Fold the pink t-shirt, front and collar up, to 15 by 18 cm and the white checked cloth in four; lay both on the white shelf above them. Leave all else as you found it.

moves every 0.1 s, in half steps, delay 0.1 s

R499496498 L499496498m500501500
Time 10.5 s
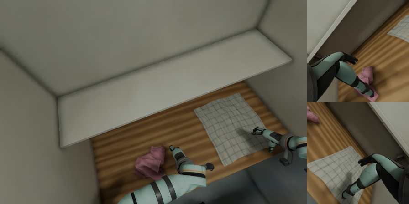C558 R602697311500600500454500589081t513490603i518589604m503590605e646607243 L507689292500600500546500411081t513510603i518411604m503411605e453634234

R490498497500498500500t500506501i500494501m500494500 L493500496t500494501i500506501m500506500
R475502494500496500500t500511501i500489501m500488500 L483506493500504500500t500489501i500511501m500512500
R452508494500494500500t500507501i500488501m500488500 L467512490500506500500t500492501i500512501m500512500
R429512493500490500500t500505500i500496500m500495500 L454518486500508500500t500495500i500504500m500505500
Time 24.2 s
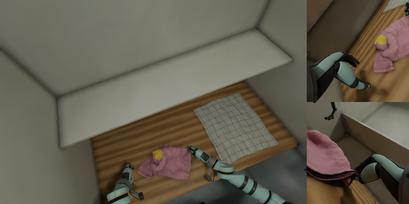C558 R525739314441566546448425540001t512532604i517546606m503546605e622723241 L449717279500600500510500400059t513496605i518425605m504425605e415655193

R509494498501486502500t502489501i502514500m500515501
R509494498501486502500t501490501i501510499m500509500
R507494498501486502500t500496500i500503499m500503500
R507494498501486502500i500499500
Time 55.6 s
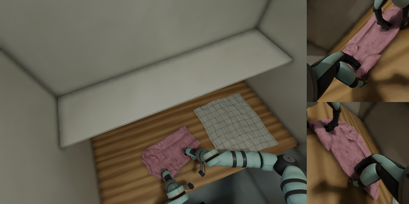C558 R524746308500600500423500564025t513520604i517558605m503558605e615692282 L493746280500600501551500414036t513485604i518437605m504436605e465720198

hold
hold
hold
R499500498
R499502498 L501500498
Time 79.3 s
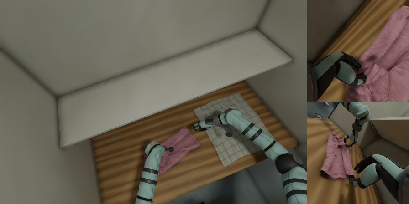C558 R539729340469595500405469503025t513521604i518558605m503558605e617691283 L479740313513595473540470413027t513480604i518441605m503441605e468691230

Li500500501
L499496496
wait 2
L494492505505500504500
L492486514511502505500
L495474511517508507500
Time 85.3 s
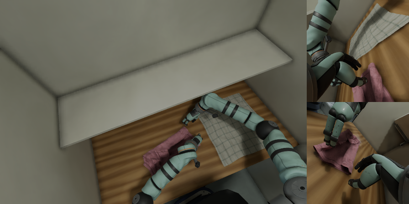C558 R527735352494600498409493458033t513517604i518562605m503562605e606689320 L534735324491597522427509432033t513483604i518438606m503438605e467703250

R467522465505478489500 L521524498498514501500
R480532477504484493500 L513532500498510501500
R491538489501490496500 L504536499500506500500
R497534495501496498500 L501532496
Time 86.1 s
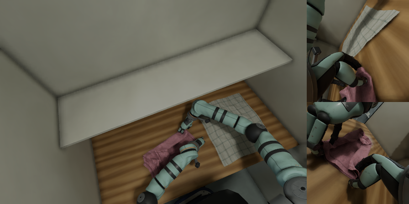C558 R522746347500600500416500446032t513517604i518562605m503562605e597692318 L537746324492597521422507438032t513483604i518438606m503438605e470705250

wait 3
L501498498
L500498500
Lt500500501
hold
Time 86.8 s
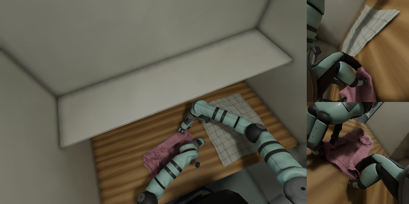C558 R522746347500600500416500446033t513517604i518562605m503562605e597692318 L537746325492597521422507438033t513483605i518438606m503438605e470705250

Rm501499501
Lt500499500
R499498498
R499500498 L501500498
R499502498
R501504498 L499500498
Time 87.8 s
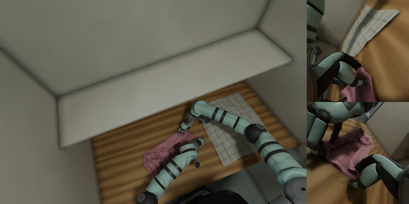C558 R522747347499600500416500446032t513517604i518561605m503561605e597692318 L537746324492597521422507438032t512483604i518438606m503438605e470705250

hold
hold
Rt500504500i500496500m500496500 Lt501496501i500506500m500505500
Lt500496501
Rt500504500i500496500 Li500507500m500505500
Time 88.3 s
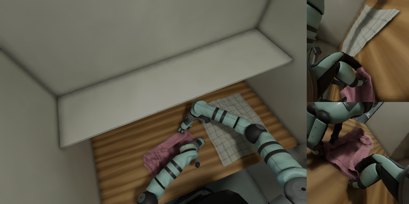C558 R522747347499600500416499446027t513519604i518559605m503559605e596692318 L537746324492597521422507438027t512482605i518443606m503441605e470705250

Rt500503500i500496500m500496500 Lt501495500i500507500m500505500
Rt500503500i500496500 Lt501494500i500507500m500505500
Rt500503500i500496500m500496500 Lt501494500i500507500m500505500
Rt500503500i500496500m500496500 Lt501494500i500507500m500505500
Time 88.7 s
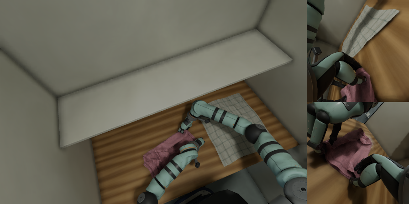C558 R522747347499600500416499446020t513523604i518555605m503555605e596692318 L537746324492597521422507438016t512477605i518451606m503447605e470705250

Rt500503500i500495500 Lt501494500i500507500m500505500
R502504499t500503500i500495500m500496500 Lt501494500i500508499m500505500
Rt500504500i500495500m500496501 Lt501493500i500508498m500506500
Ri500495500m500496501 Lt501493499m500506499
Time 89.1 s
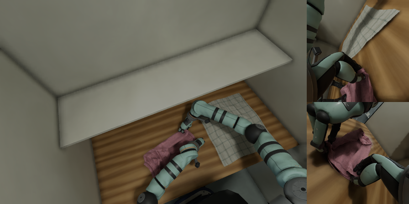C558 R522747347499600500416499446012t513526604i518551605m503551605e596692318 L537746324492597521422507438004t512472605i518458605m503453606e470705250

Rt500504500i500494500m500496500 Lt501492499m500506499
R504502499t500504500i500494500m500495500 Lt501496499m500506500
Rt500504500i500494499m500495500 Li500502499m500505500
R502504501t500504500i500493499m500495500 Lt502488497i499506498m501503499
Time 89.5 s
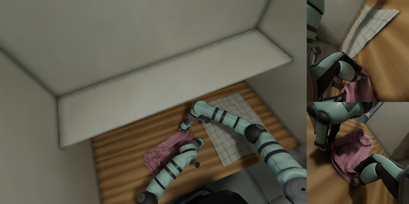C558 R522746347500600500416500446003t513529605i518545606m503545605e597692318 L537746324492597521422507438000t511472606i518460605m503458606e470705250

Rt500505500i500494499m500495500 Lt504474490i497514493m501506495
R502504499t500506500i500494499m500495500 Lt506463481i496521487m501510492
Rt500507499m500495500 Lt506460478i495524485m501512492
Rt501511496i499493497m501497498 Lt506461478
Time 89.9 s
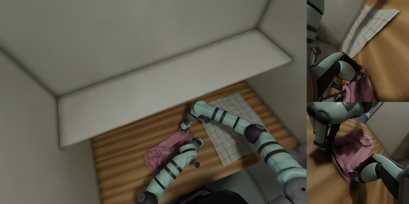C558 R522746347500600500416500446000t512530606i519542606m503541606e596692318 L537746324492597521422507438000t512470605i519459605m504459605e470705250

Rt503525490i497484493m501493496 L500502500
Rt505536481i496476487m501489493
R502502499t505538478i495475485m501487492
Rm501488493
R501504498
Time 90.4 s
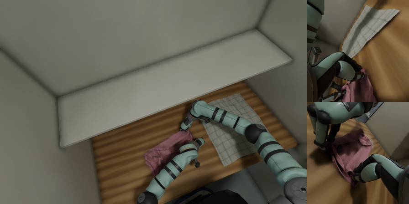C558 R522747347500600500416500446000t512534605i518538604m504540605e597692318 L537747325492597521422507438000t512470605i519459605m504459605e470705250

hold
hold
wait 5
R499494498 L497490497501500498500
R495482494501500498500 L494478494503502497500
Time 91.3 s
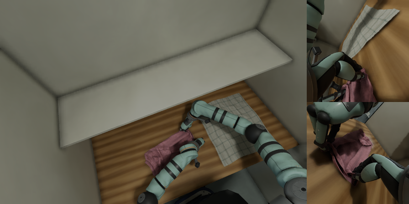C558 R522746347500600500416500446000t512534604i518538604m504540605e597692318 L536745324493597521421508439000t512469605i519459605m504459605e470705250

R486464490501500496500 L487464488506502494500
R480452483 L480454483507502492500
R477452480503500497500 L477454480507502492500
R475458480 L475460480507502492500
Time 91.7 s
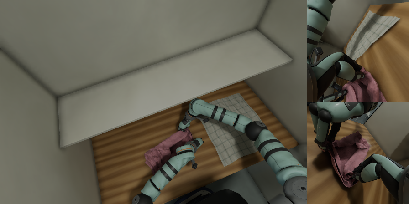C558 R518738345503600502416503446000t512535604i518538604m504540605e596689320 L533737322498597526421514440000t512469605i519459605m504459605e463704247

R473464479502502499500 L473466477507502492500
R469470478503502497500 L470472476507502492500
R464474474505502497500 L464474474507504490500
R461474471505502497500 L459476471507504490500
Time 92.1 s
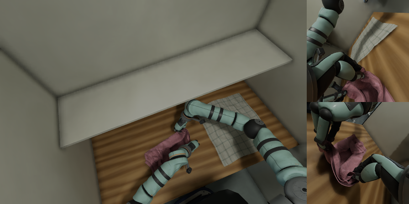C558 R511731340504600504415506447000t512535604i518538604m504540605e593686321 L526731317505595531421523443000t512469605i519459605m504459605e454704240

R459478471505502497500 L457480468507502492500
R455480468504502499500 L455480468507502492500
R455482468504502499500 L455484468507502490500
R455486468505502497500 L455488468507504490500
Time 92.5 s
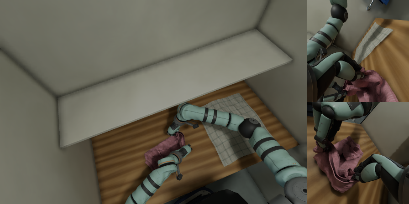C558 R500727333507599508414510449000t512535604i518539604m504541605e586683321 L515727310514592537423533446000t512469605i519459605m504459605e444703229

R457492468505502497500 L457494468507504492500
R459498469504502499500t506534480 L457498470509502492500
R459500471506502500500 L459502471509502490500
R459502469507502498500 L459506471507504490500
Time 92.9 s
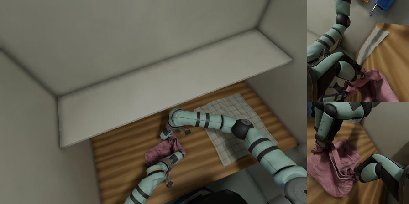C558 R491727327508599512414513451000t512535604i518539604m504541605e578682320 L507727304520589542424541450000t512469605i519458605m504459605e436700217

R457506468505502497500 L457510470507504490500e471478451
R457510470504504499500 L457512470507504490500e475480453
R459512471504504499500 L459512471507502490500e478480456
R463512472507502498500 L461516471507502492500e489494455
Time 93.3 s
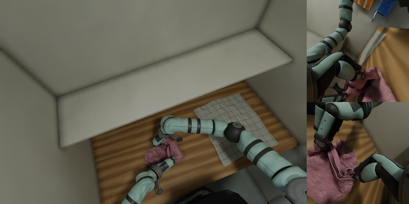C558 R481730321510598515413516453000t512535604i518539604m504541605e568682316 L497729298528584546427550454000t512469605i519458605m504459605e430695206

R466516475507502498500 L464518474509504492500e506518452
R468520476507504498500 L469520478509504490500e524538449
R471522479507504498500 L473526479510504488500e535550452
R476526482506504500500 L475530480510504488500e541550460
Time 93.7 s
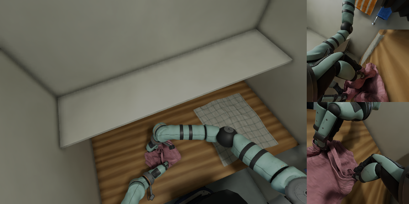C558 R474735316513597519412521456000t512535604i518539604m504541605e559683311 L489735293536578551430558459000t512469605i519458605m504459605e434702195

R483522487506504500500 L483524487507502492500
R492512493 L492514493506500495500
R499506498502502501500 L499508498
hold
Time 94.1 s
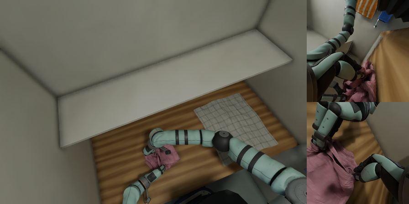C558 R471739314514597522412522459000t512535604i518539604m504541605e556684308 L486739291540574554432563463000t512469605i519458605m504459605e439708190

L502496499500500500500
hold
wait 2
L504498499
R504496499 L506498500
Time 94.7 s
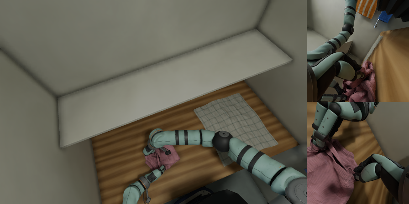C558 R471739314514597522412522459000t512535604i518539604m504541605e556684308 L486739291540574554432563463000t512469605i519458605m504459605e439708190

hold
hold
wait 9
R499494498501500498500 L499496498501502498500
R495494494503500497500 L494496494503502497500
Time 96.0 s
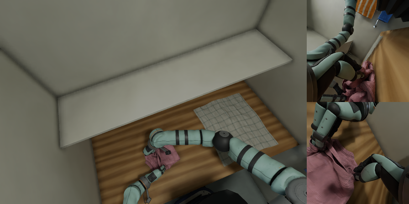C558 R471739314515596522412523459000t512535604i518539605m504541606e556683308 L486739291541574553432564463000t512469605i519458605m504459605e439708190

R494496492503500497500 L494498494
R495496494501500496500 L495498494502500499500
R499494498
L501496498
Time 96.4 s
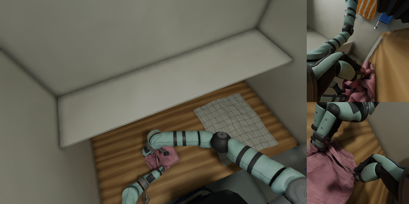C558 R469738313517596523412526459000t512535604i518539605m504541606e553682306 L485739290542573555433565464000t512469605i519458605m504459605e440709189

hold
L502498499
Lt506463479
Rt504526486i497484490m501492494 Lt504470484i496519489m500506495
R501498496t502506496i499499498m500504498 L501496498t502489495i499500499m500495499
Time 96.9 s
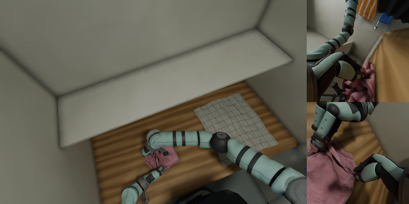C558 R469738313517596523412526459000t512535604i518539605m504541606e553682306 L484739290542573555433565464000t512469605i519458605m504459605e440709189

R498496493502500501500t501488500i500514501m499515500 L499494498498502499500t501507499i499488500m500485501
R496496493t501484501i500518502m499515500 L499492496t501512500i500484501m500486501
R495496494t502484501i499517500m499512500 L501492496t501514501i499485499m500487501
Rt500492501i499508500m500505500 L501494498t500508500i499493499m500495500
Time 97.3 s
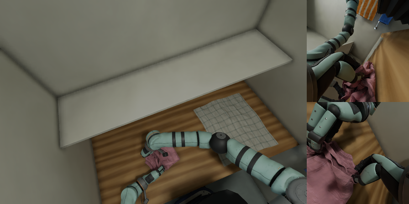C558 R468738312517596524412526460017t513525604i518554606m503555605e552682305 L484738289542573554433565464017t513475604i518445606m504445605e439708189

R502496499499502502500t500498500i500502499m500501500 Lt500502500i499499499
R502496499i500499500
L502496499
hold
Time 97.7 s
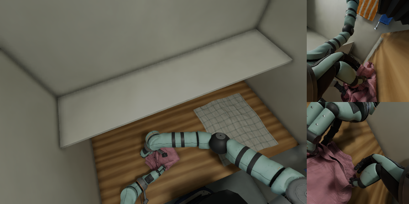C558 R467738312517596523412525460025t513521604i518558605m503558605e552682306 L484738289542573554433565464025t513479604i517442605m504442605e439708189

hold
R496490493 L494492494498498501500
R485482487499502504500 L483484487494496505500
R486468490495508509500 L481474482488494511500
R493456496492514512500 L481464482483492514500
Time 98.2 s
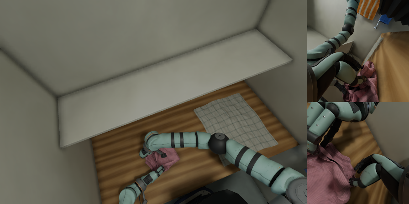C558 R465734310514597521410522463025t513521604i518558605m503558605e551681305 L480735286538577551432560459025t513479604i517442605m504442605e435702186

R505450506489516515500 L486460483481490515500
R514450515488518517500 L492462485479488514500
R525452527488518517500 L497462489479488514500
R538454534488518517500 L501464490479488513500e460402530
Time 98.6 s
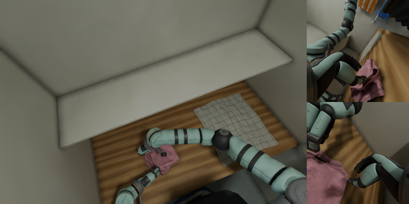C558 R466725312506599513404509472025t513521604i518558605m503558605e560681312 L477729283526587542430547446025t513479604i517442605m504442605e423682188

R536462532492514514500 L505472491485490508500e474426523
R530474524493508508500 L506480494490494505500e488458517
R519484512497504503500 L503488497
L502494499498500501500
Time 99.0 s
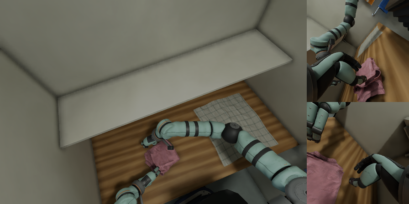C558 R472719319498600507402499481025t513521604i518558605m503558605e568681317 L477724282518592535431537438025t513479604i517442605m504442605e420671191

hold
hold
R507502504 L506496495498494499500
R512506508 L511496493496488499500
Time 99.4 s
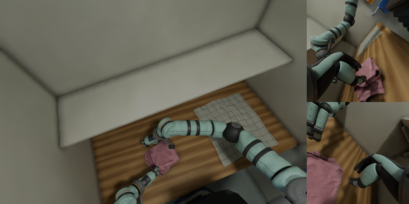C558 R472719319498600507402499481025t513521604i518558605m503558605e569681317 L477724282517592534431536437025t513479604i517442605m504442605e419670191

R521512515502498501500 L516494490495482496500
R527516521503498503500 L522492488493476496500
R530518526503498503500 L526494489493472496500
R534518531504498501500 L528494492493470496500
